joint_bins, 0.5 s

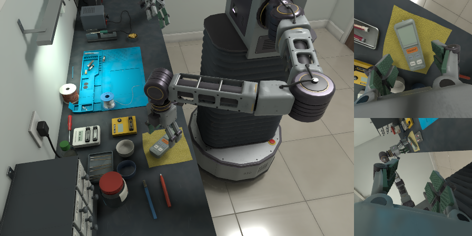R joints 47 69 -49 124 -46 49 -109, 446 -79 985, -2 94 -33, -66 -26 -70, 72. L joints 80 80 -85 106 -92 87 -114, 504 450 833, -2 -1 -100, -64 77 1, 85. Torso joints 230. Camera 565 1044 1573, -12 -66 -74, -98 18 0

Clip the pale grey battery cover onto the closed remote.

128 128 128 128 128 128 128 164 138 128 141 128 136 150 128 194 128
